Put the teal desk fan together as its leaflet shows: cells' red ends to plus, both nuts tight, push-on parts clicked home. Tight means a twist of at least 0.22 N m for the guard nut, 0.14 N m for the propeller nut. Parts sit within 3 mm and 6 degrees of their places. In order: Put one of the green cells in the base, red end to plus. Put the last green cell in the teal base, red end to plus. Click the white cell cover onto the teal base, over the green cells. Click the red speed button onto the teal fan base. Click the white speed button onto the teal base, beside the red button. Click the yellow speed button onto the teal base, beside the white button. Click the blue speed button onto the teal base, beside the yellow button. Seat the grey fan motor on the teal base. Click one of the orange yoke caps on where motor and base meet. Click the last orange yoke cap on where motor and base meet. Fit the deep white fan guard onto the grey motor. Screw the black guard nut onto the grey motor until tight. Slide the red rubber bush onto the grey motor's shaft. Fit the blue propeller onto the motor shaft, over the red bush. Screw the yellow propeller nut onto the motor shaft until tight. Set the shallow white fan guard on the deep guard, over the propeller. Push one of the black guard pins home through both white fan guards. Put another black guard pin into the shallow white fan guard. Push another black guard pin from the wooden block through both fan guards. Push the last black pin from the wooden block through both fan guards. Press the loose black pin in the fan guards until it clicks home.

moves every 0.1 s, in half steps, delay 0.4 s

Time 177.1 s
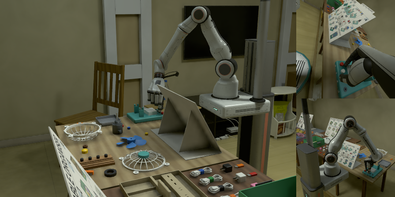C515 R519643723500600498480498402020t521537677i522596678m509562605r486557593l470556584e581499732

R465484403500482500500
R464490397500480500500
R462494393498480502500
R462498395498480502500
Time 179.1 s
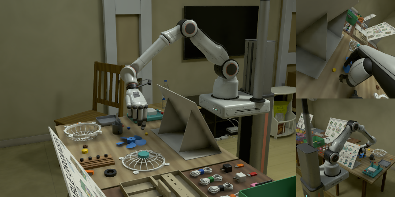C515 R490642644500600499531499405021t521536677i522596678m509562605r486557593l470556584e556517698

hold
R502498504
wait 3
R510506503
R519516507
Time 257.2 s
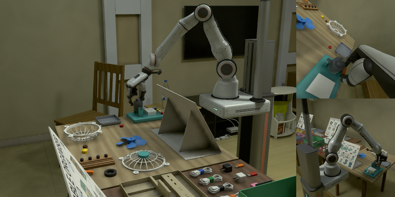C515 R481633723498600502408499461022t520536677i521595678m510564589r485561580l469559572e583497724

Rt500501500m500500503r500500503l501500502
Rm500500503r500500503l500500503
Rm500499505r500500503
Rm500500503r500500503l500500502
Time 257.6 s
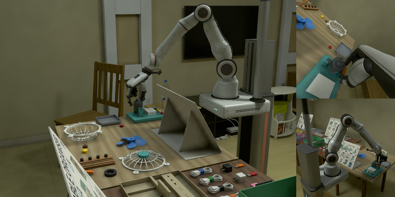C515 R481633723498600502408500461028t521532677i521601678m509562600r486557588l469556581e583497724

Rm500500502r500500503l501500501
Rr500500502
R502492500t500498500i500501500
R502482500
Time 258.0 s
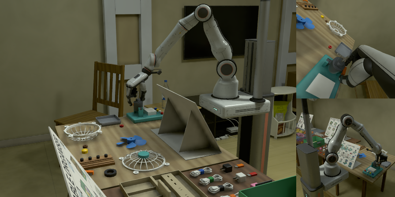C515 R481633723498600503408500461027t521533677i521601678m509561604r486557592l469556584e583497724

R502462500
R502440500
R502418496
R499398490498502500500
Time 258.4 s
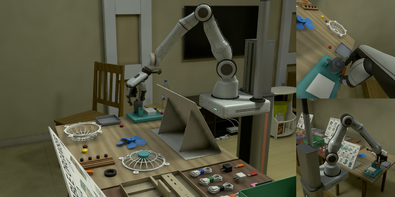C515 R481632723498600503408500461028t521532677i522602678m509561605r486557594l470556584e583496724

R492396473496504498500
R482408450494506496500
R471436426490510495500
R463464405488512495500
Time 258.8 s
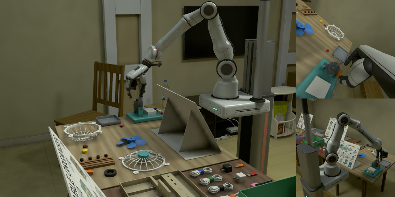C515 R480615722498600502408498461029t521531677i522602678m509562605r486557594l470556584e594492721

R460484397486512495500
R458494393486514495500
R458498393486514497500
R460498393484512499500
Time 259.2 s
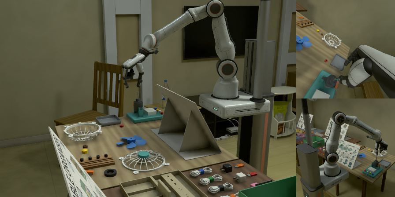C515 R476601710500600497406499467029t521531677i522602678m509562605r486557594l470556584e598491718

R460498391484514501500
R458500393484514501500
R456506394484512501500
R453512398486512501500
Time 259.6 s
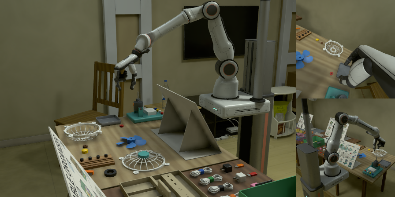C515 R467600686504599487403501476029t521531677i522602678m509562605r486557594l470556584e591493714

R449522400486512501500
R445532404486512501500
R442542415488512503500
R438552421488510503500
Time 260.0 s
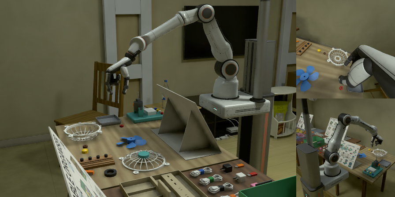C515 R457601662504597477401500486029t521531677i522602678m509562605r486557594l470556584e581497708

R435560427490508503500
R435564431490508503500
R435564433490508503500
R435566433492508505500
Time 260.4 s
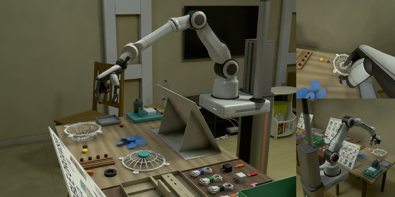C515 R443610640502595468400501495029t521531677i522602678m509562605r486557594l470556584e565510698

R437562437492508505500
R444554444492508503500
R457542459492508503500
R472528474
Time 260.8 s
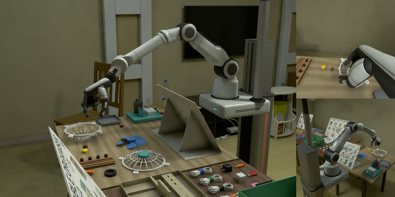C515 R428625624501593463400501499029t521531677i522602678m509562605r486557594l470556584e551528689

R485512489
R494502498498502504500
hold
hold
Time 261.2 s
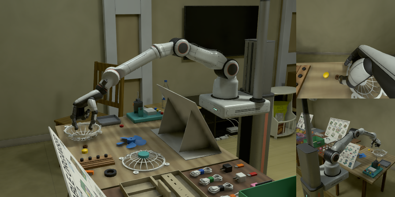C515 R419634614499591459400501503029t521531677i522602678m509562605r486557594l470556584e543545683

hold
hold
hold
hold
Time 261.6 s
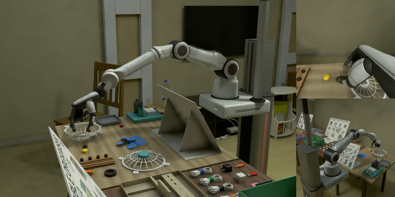C515 R418635613498591458400499504029t521531677i522602678m509562605r486557594l470556584e543546683

hold
R502498504
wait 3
B500503500
B499511500
B498524500
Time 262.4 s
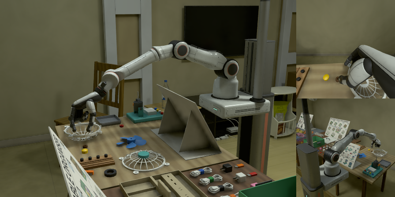C515 R418635613497591458400499504029t521531677i522602678m509562605r486557594l470556584e543545683

B498536500
B497546500
R502498498 B496554500
B496560499
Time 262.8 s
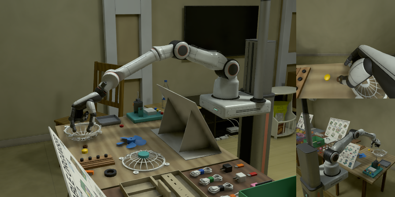C515 R419635611498591458400499504029t521531677i522602678m509562605r486557594l470556584e544545681

B496563499
B496563500
B496562500
B496557500
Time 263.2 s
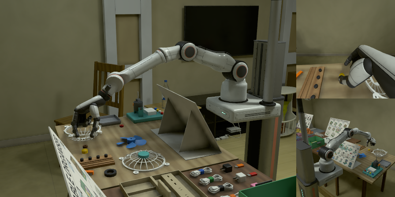C515 R427635591498591458400499504029t521531677i522602678m509562605r486557594l470556584e551545664

B496550500
B497541500
B498530500
B499518500
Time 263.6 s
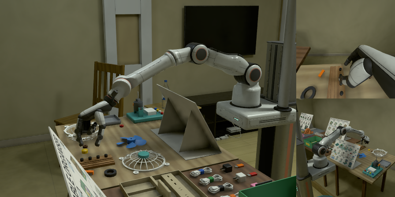C515 R438635563497591458400499505029t521531677i522602678m509562605r486557594l470556584e563545632

hold
hold
hold
hold
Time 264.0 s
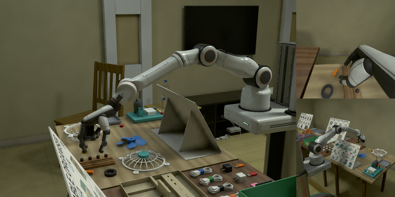C515 R443635550497591458400499505029t521531677i522602678m509562605r486557594l470556584e568545621

hold
hold
hold
R500506496
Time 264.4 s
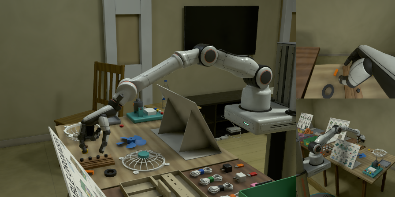C515 R443635550497591458400499505029t521531677i522602678m509562605r486557594l470556584e569545620

R497518486
R492536471
R489548463502500500500
R489554461
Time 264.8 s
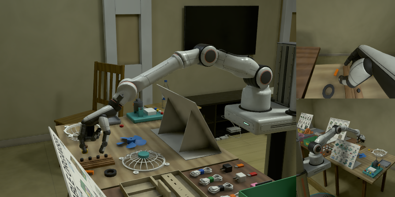C515 R443635550497591458400499505029t521531677i522602678m509562605r486557594l470556584e569545620

R489550465
R493542479
R498534494
R500518502500500504500
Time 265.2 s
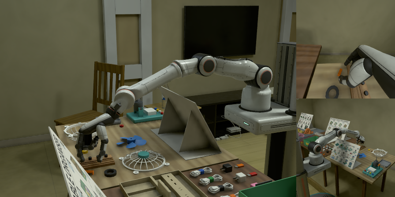C515 R441644543498591459400500504029t521531677i522602678m509562605r486557594l470556584e566556616

R500510502
R502506502
hold
hold
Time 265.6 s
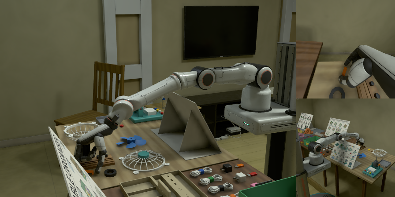C515 R440653539498591460400500504029t521531677i522602678m509562605r486557594l470556584e565572613

R502502502
R502498502t499501500
R502498504
R502500506t499501499
R501500508
hold
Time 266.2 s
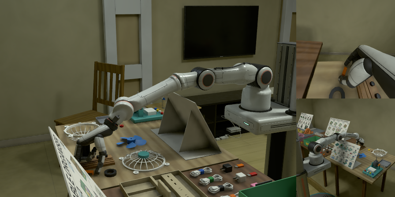C515 R439653539497591460400499504030t522531677i522602678m509562605r486557594l470556584e565572613

hold
Rt499501501i500496500
Rt499503501i500494500
hold
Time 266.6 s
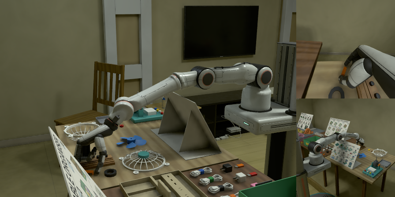C515 R439653540497591460400499504029t522532676i522602678m509562605r486557594l470556584e565571614

Rt499505500i499494500
Rt499506500i499494500
Rt499506500i500493500
Rt499506499i501493499
Rt499503499i500496499
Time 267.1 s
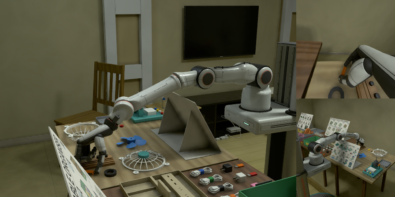C515 R439653540497591460400499504026t522533677i522597678m509562605r486557594l470556584e565571614

Rt499507498i500494498m500500499r500500499
Rt500512497i501490497m500500496r500500496l500500497
Rt500516497i502487497m500499495l501500496
Rt500515497m500500495r500500496l501501496
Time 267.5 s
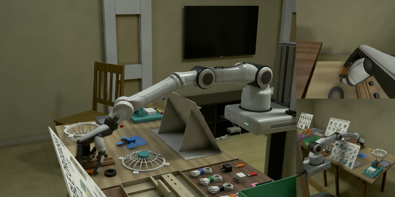C515 R439653540497591460400499504018t522537677i522591679m509562605r486557594l470556584e565571614

Rt500514497m500500495r500500496l501501496
Ri502487496m500500496r500500496
Rm500500496r500501496l500501497
Rm500500496r500501496l500501497
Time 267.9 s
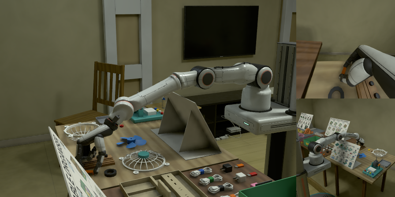C515 R439653540497591460400499504017t522538677i522590678m509562602r486557591l470556582e565571614

R502490502m500500496r500501496l500501497
R502480504500502500500m500500496r500501496l500501497
R501468518500510500500t500512497i501489497m500501496l500501497
R501458536500518500500t501508498i501493498r499502498
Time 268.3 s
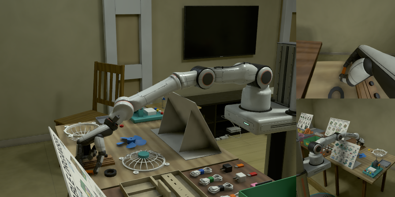C515 R439653540497591460400499504016t522538677i522590678m509562597r486557586l470557578e565571614

R504446558500526500500m500502499r499502499
R503436572500534500500t501509498i501492498r499502499
R502430576500538500500t501510498i501490498m500501500
R502430578502540500500t501511498i501489497m500500499
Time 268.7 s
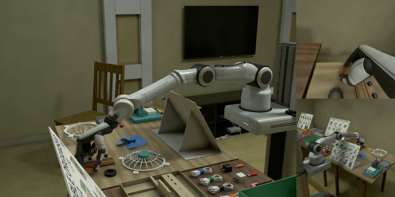C515 R439650542496591460400499507017t522538677i522590678m509562591r486558581l469559574e565566614

R502430578504540498500t501512498i502487497r500501499
R502430578504540498500t501513497i502486496
R502432578502540498500
R502436580502542498500
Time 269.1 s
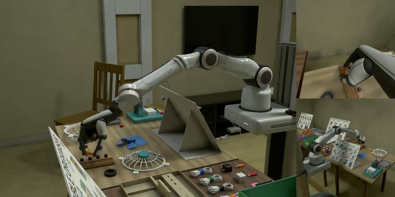C515 R439638555486591460405499530018t522538677i521591678m510564590r486560580l469559573e569546617

R504442585502544498500
R507450591502546498500
R511464595502548498500
R515476597502548498500
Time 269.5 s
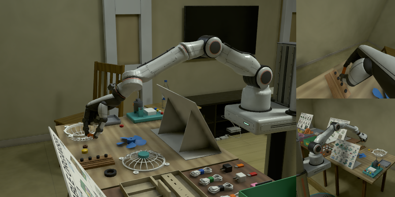C515 R438623572476591466418499557017t522538677i521590678m510564589r486561580l469559572e574535620

R519488598502550498500
R521494600502550498500
R525498598502550498500
R529500596502550498500
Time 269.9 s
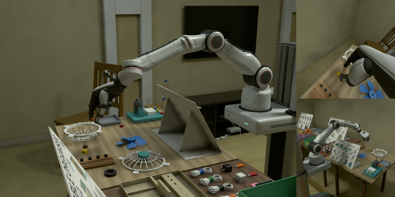C515 R439613592467591476441500581017t522538677i521590678m510564589r486561580l469559572e576529623

R535500595502548498500
R539500595502546498500
R541500593502544498500
R545502592502544498500
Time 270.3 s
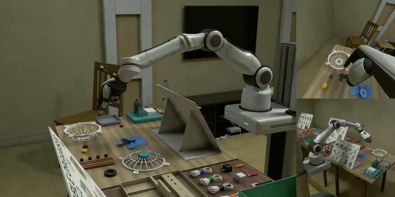C515 R443611614461591490474500597017t522538677i521590678m510564589r486561580l469559572e575529626

R548506590500544498500
R548510590500544498500
R548514590500542496500
R550516588500542496500
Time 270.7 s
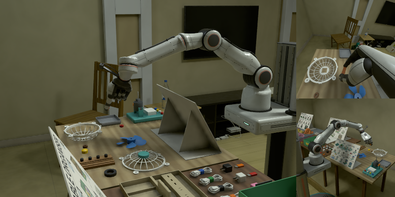C515 R450611634460592503507500600017t522538677i521590678m510564589r486561580l469559572e574528630

R552520586502542498500
R552524584502540498500
R552526584500538498500
R554526584500538498500
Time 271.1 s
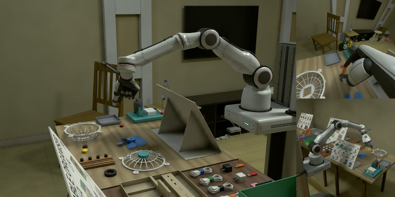C515 R462614657464592516541500591017t522538677i521590678m510564589r486561580l469559572e573528637

R554526584500540498500
R554526582500540498500
R552524580500538498500
R550524578500536498500t502512497i502489497l500501500
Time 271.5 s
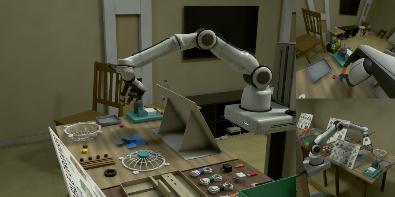C515 R471618673470592525563500578017t522538677i521590678m510564589r486561580l469559572e571528642

R541520565500530498500t502513497i502488497
R530516550500522498500t502512497i502489497
R518512527500514500500t501513497i501487497
R509512511t501509498i501491498
